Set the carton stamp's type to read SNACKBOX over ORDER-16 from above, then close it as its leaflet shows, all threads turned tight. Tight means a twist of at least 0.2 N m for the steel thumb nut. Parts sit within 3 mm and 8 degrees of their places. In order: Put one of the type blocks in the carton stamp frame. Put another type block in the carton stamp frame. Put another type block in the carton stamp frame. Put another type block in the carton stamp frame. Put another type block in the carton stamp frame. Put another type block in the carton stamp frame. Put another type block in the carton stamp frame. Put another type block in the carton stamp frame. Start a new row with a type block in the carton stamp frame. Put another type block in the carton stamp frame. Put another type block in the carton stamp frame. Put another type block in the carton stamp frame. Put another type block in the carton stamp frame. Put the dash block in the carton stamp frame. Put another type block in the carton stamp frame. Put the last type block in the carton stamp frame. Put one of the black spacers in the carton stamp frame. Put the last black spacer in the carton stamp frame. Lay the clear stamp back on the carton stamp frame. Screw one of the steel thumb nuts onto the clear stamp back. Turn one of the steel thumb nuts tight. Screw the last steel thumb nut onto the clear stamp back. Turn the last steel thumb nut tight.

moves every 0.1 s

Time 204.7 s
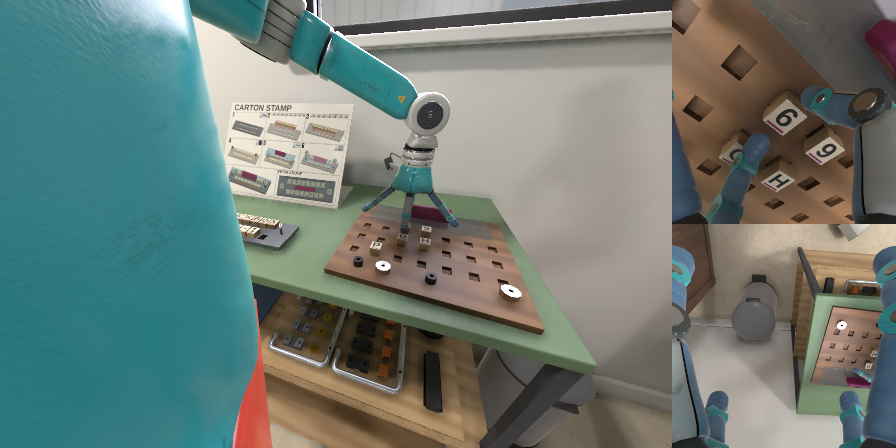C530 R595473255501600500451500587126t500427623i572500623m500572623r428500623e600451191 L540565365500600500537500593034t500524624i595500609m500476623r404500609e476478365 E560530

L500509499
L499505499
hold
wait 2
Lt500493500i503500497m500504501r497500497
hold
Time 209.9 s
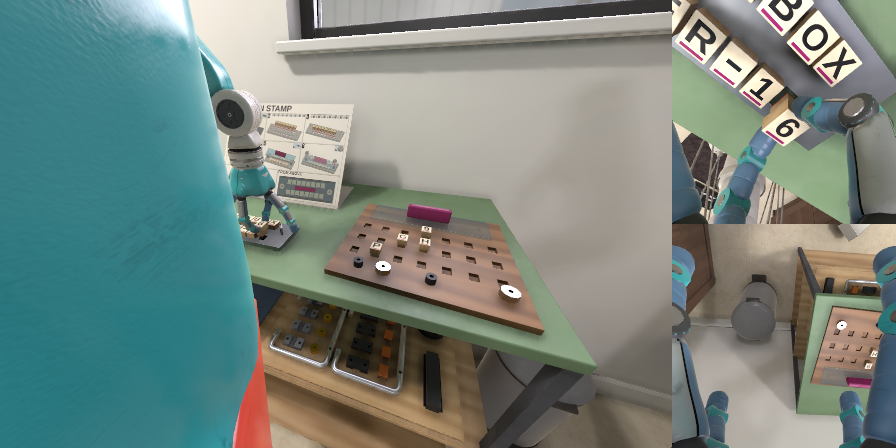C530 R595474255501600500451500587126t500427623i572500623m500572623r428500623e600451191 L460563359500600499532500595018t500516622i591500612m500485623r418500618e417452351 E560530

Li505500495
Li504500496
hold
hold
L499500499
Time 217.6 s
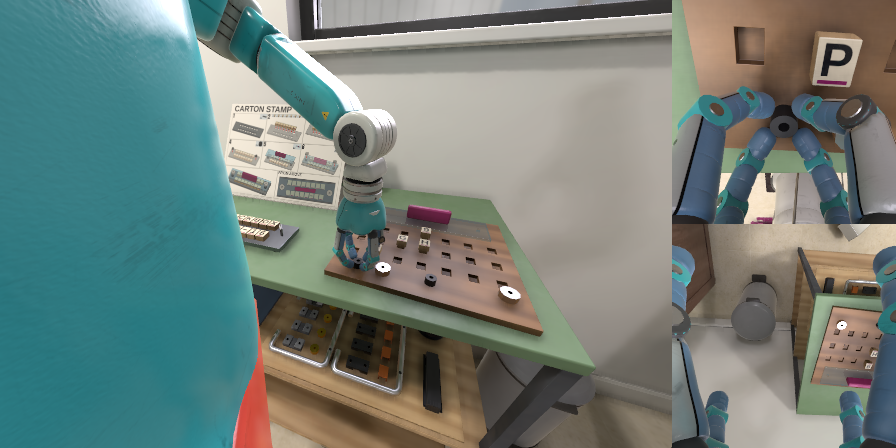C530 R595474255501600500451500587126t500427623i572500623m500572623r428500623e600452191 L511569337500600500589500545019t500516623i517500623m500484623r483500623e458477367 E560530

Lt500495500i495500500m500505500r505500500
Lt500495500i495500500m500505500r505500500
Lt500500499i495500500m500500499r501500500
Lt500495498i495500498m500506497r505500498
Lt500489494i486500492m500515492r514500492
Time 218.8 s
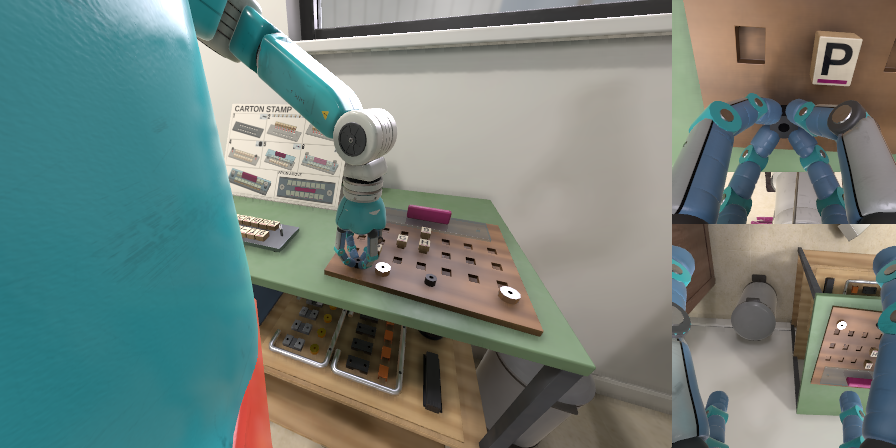C530 R595474255501600500451500587126t500427623i572500623m500572623r428500623e600452191 L511569337500600500589500545011t500511623i511500623m500487623r487500623e458476367 E560530

L488469504
L476467509
L463476516
L453491521
L448498523
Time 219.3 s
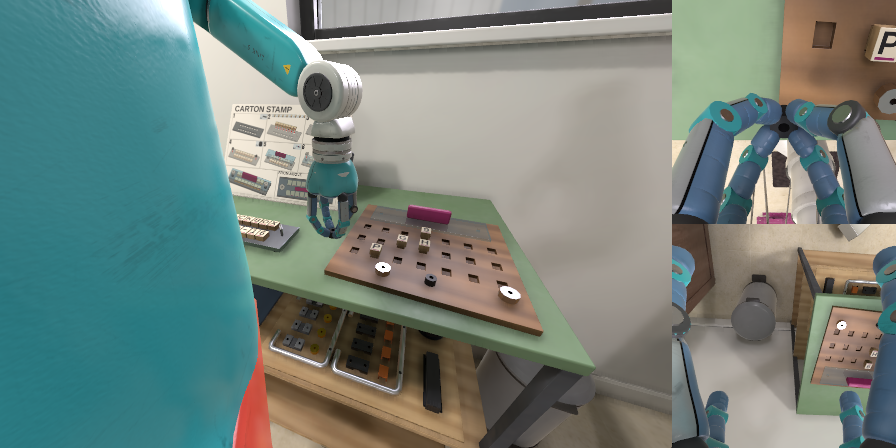C530 R595474255501600500451500587126t500427623i572500623m500572623r428500623e600452191 L499556342500600500589500545011t500511623i511500623m500487623r487500623e439463364 E560530

L448499523
L448499522
L447499522
L448500523
L449500523e475483476
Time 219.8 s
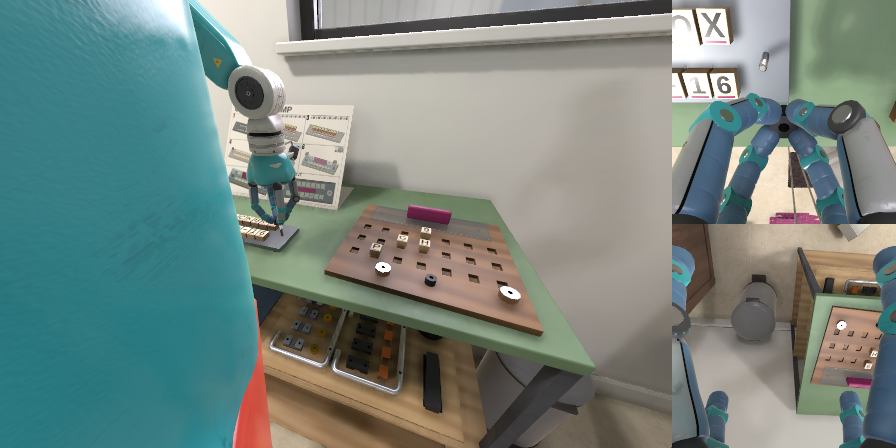C530 R595474255501600500451500587126t500427623i572500623m500572623r428500623e600452191 L469556356500600500589500545011t500511623i511500623m500487623r487500623e418451352 E560530

L449499523e477485476
L448499523
L448499522
L447499523
L449499523
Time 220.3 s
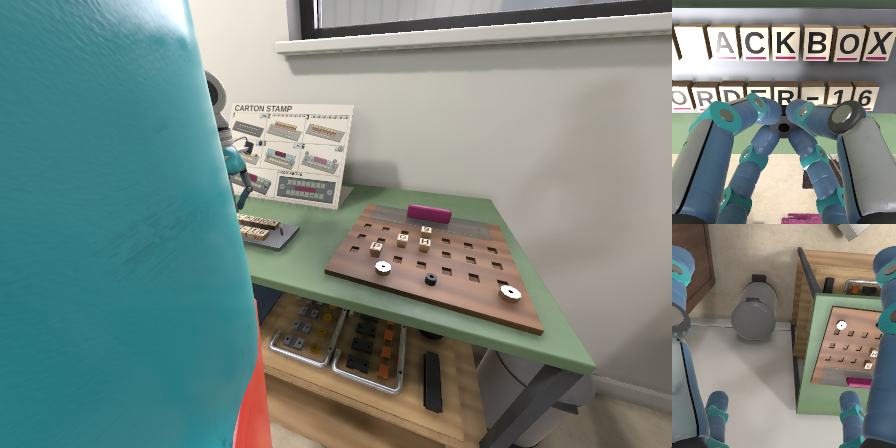C530 R595474255501600500451500587126t500427623i572500623m500572623r428500623e600451191 L441556368500600500589500545011t500511623i511500623m500487623r487500623e409444341 E560530

L449499523e491500491
L451500522
L454501520m499517491
L466505515m499517491
L482509508m499517491
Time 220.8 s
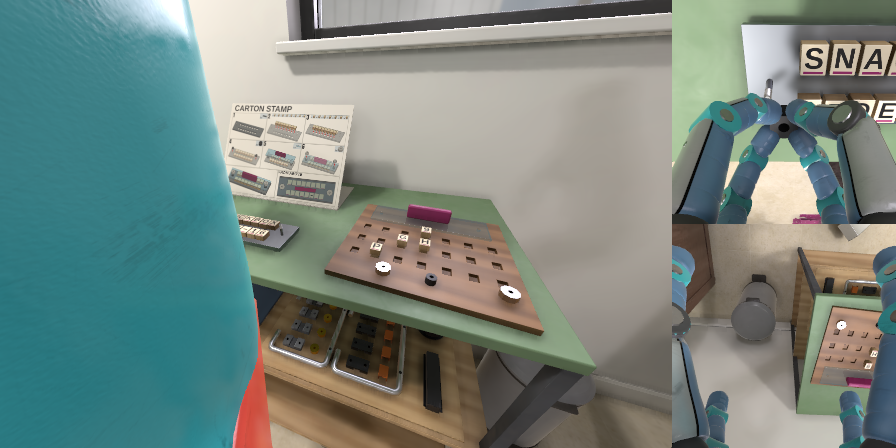C530 R595474255501600500451500587126t500427623i572500623m500572623r428500623e600451191 L417557379500600500589500545011t500511623i511500623m500487623r487500623e406445338 E560530

L492506504m499518491
Lm499518491
Lm499518490
L500499499m499518490
Lm499518490
Lm498518490
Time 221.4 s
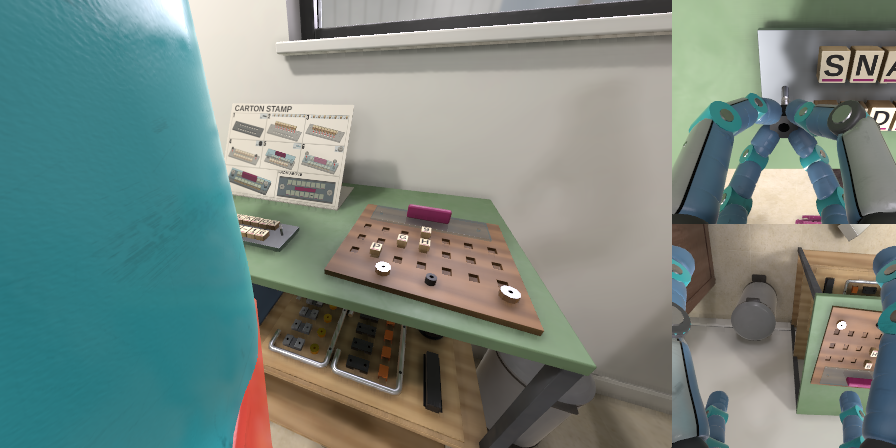C530 R595474255501600500451500587126t500427623i572500623m500572623r428500623e600451191 L415559380500600500589500545011t500511623i511500623m500487623r487500623e406446340 E560530

Lm498518490
L500500499m498518490
Lm498518490
Lm498518490
Lm498518490
Lm498518490
L501499501m498518490
L501501502m498518490
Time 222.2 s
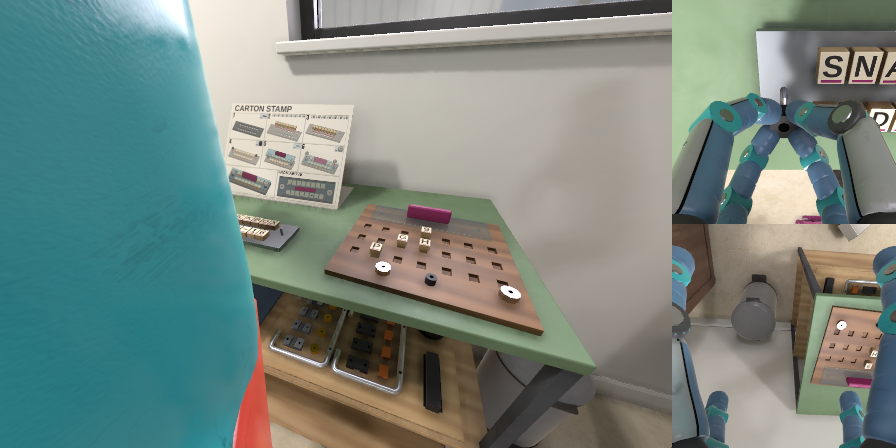C530 R595474255501600500451500587126t500427623i572500623m500572623r428500623e600451191 L416559380500600500589500545011t500511623i511500623m500487623r487500623e407446340 E560530

L501503502m498518490
L500504501m498518490
L500504500m498518490
L500504499m498518490
L500505499m498518490
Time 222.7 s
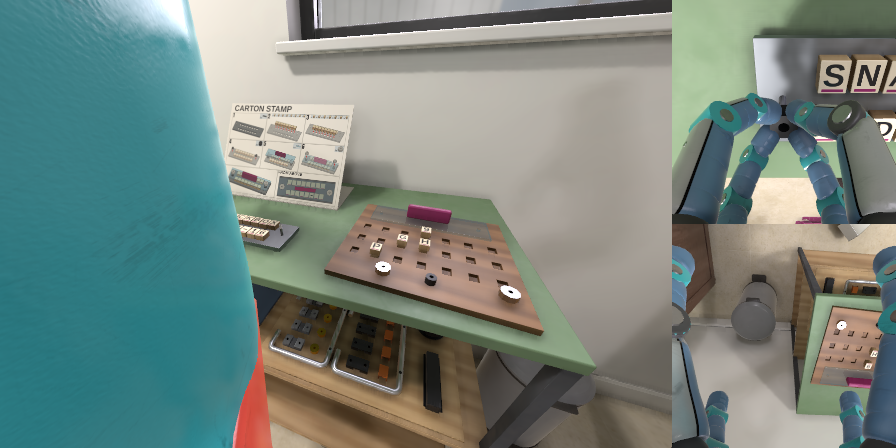C530 R595474255501600500451500587126t500427623i572500623m500572623r428500623e600451191 L416562381500600500589500545011t500511623i512500623m500487623r487500623e408448342 E560530

L500505499m498518490
L500504500m498518490
L500504500m498518490
L500499500t499486492i482500489m498520488r519500489
Lt499485491i481500488m498521487r520500488
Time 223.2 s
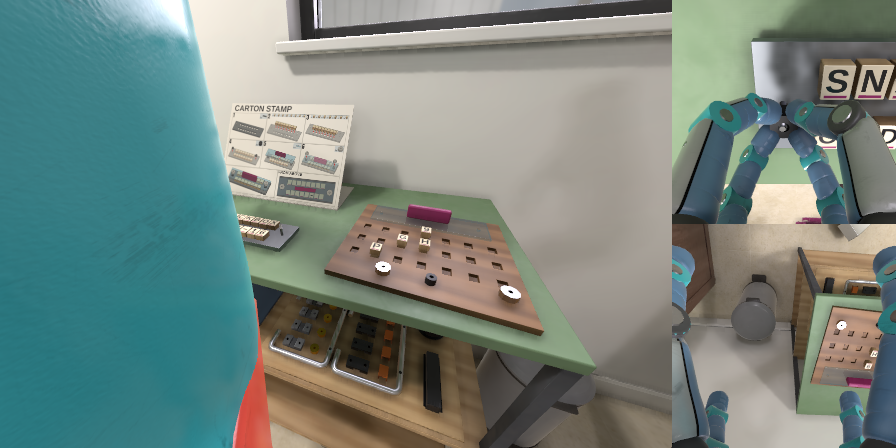C530 R595474255501600500451500587126t500427623i572500623m500572623r428500623e600451191 L416564381500600500589500545011t500511623i511500623m500487623r487500623e409449344 E560530

Lt499485491m498521487
L500498499t499485491m498521487
Lm498521487
Lm498521487
Lt499486492i482499489m498520488r519499489
L500500500t499488493i484499491m498518490r517499491
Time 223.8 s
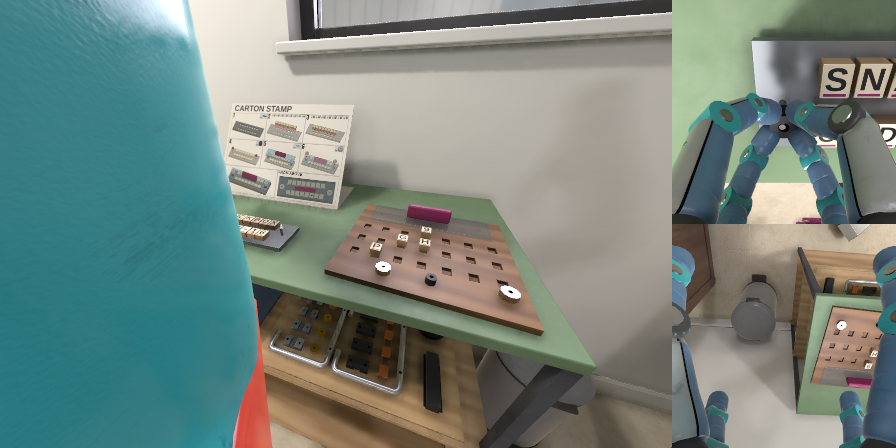C530 R595474255501600500451500587126t500427623i572500623m500572623r428500623e600451191 L416564381500600500589500545011t500511623i511500623m500487623r487500623e409448343 E560530

L500502500t499488493m497518490
L500504500t499488493m497518490
L500505500t499488493m497518490e507502507
L500505499t499488493m497518490
L500504499m497518490
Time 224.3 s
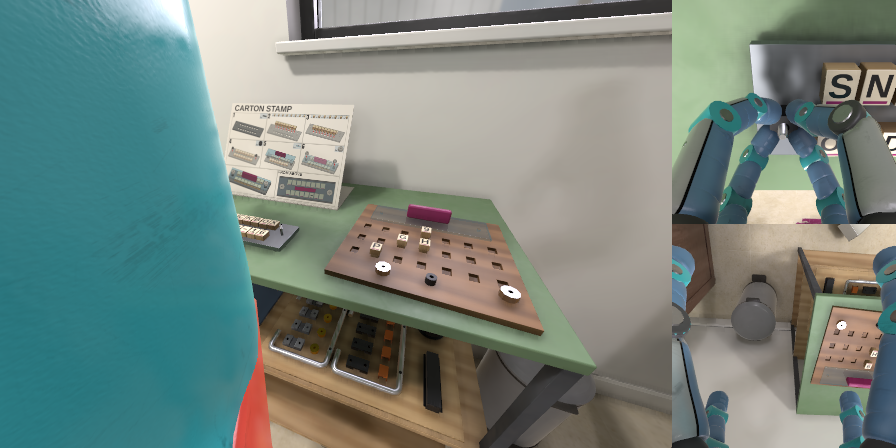C530 R595474255501600500451500587126t500427623i572500623m500572623r428500623e600451191 L416566381500600500589500545011t500511623i512500623m500487623r487500623e411449346 E560530

L500504500m497518490
L500504500m497518490
L500503500m497518490
Lm497518490
Lt499487493i484499490m497518489r518499490
Lt499486492i482499489m497520488r519499489
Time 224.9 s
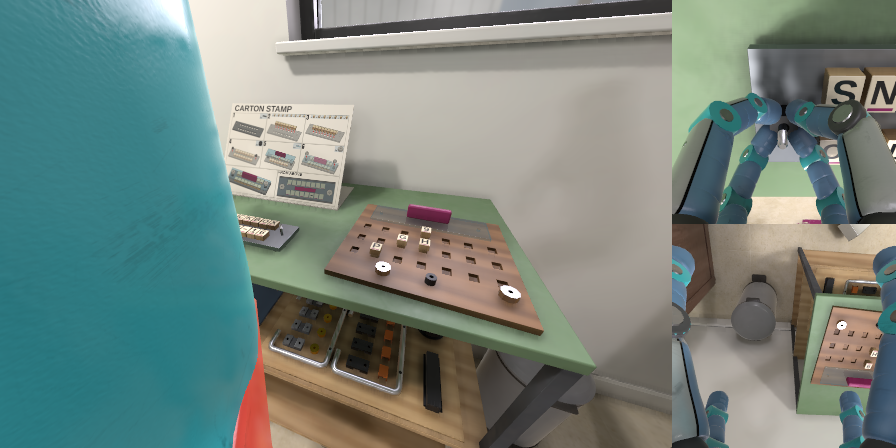C530 R595474255501600500451500587126t500427623i572500623m500572623r428500623e600451191 L416568381500600500589500545011t500511623i511500623m500487623r487500623e412451347 E560530

Lt499488493i484499490m498518489r517499490
Lt500494497i492500496m499509496r508500496
L500498499t500501500i501500500m500500501r499500500
Lt500502500i502500500m500498500r498500500
L500498500t500503500i503500500m500497500r497500500
L500492500t500504500i503500500m500496499r496500500
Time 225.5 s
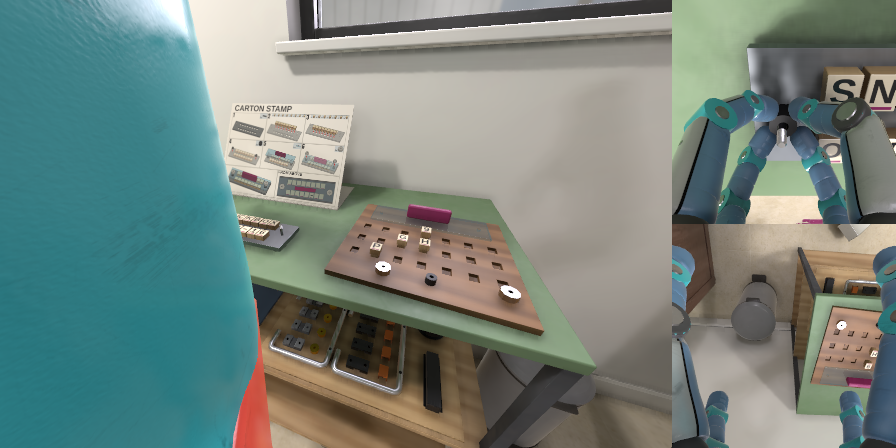C530 R595474255501600500451500587126t500427623i572500623m500572623r428500623e600451191 L416568381500600500590500545016t500514623i514500623m500484624r485500623e412450347 E560530

L500484500t500506500i506500500m500494499r494500500
L507477495r496500500e495485488
L519473490t500504500m500497500
L532479485499500500500m500499500
L544490481
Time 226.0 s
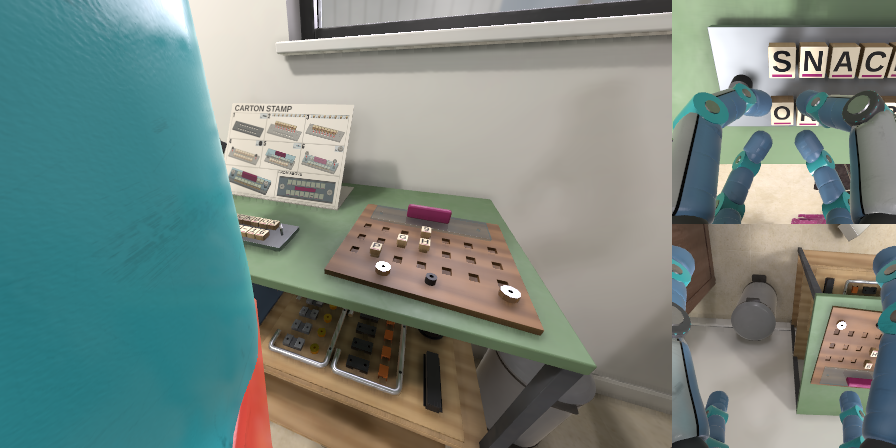C530 R595474255501600500451500587126t500427623i572500623m500572623r428500623e600451191 L426557376500600500590500545028t500520623i520500623m500479623r480500623e410443341 E560530

L549498479
L550499478
L550498477
L550498477
L550499478
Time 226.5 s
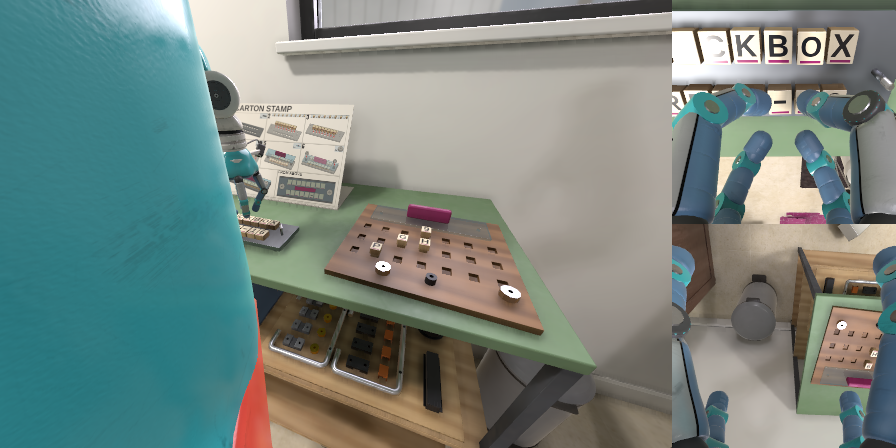C530 R595474255501600500451500587126t500427623i572500623m500572623r428500623e600451191 L453557364500600500590500544028t500520623i520500623m500479623r480500623e414444346 E560530

L550499479
L550499478
L549498478
L550498478
L551499478
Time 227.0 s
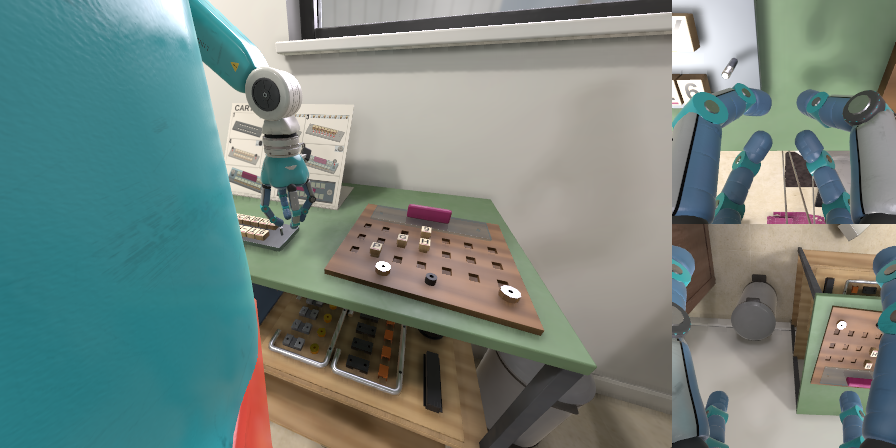C530 R595474255501600500451500587126t500427623i572500623m500572623r428500623e600451191 L480557352500600500590500544028t500520623i520500623m500479623r480500623e423456356 E560530

L550499478e536527522
L550498477
L550498478501500500500
L549499478
L550498478
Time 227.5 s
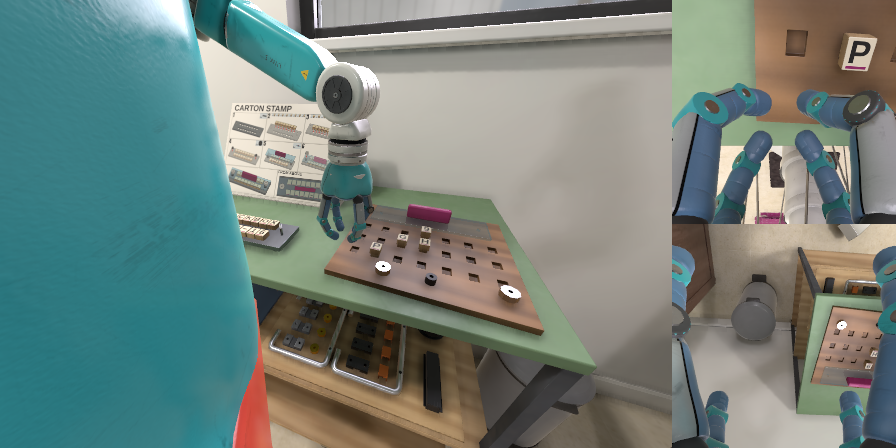C530 R595474255501600500451500587126t500427623i572500623m500572623r428500623e600451191 L508557341500600500589500545028t500520623i520500623m500479623r480500623e445470366 E560530

L550498478
L550499477
L550499477
L547501478
L544505480e547513490
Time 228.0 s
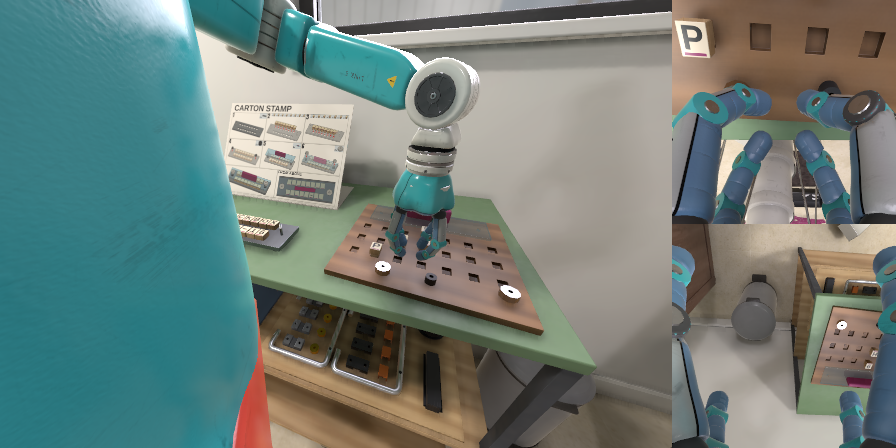C530 R595474255501600500451500587126t500427623i572500623m500572623r428500623e600451191 L534558329500600500589500545028t500520623i520500623m500479623r480500623e473482365 E560530

L532511485
L516516492
L505513497
hold
L499500500
